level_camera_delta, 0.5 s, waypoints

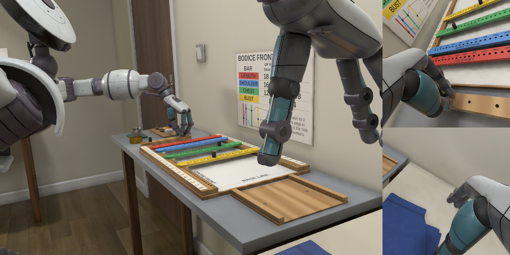R 141 95 348, 0 100 0, 93 0 36, 119, tips 21 -14 152, 30 130 154, 6 130 155. L -69 323 1469, 1 100 0, -87 1 50, 3, tips 21 -46 153, 30 -68 155, 6 -71 155. Camera 363, -1 20 98, 100 6 0

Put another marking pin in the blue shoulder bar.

R500500500500500500500t500500500i500500500 L526465472500500500497t501493498i499505498m500502499
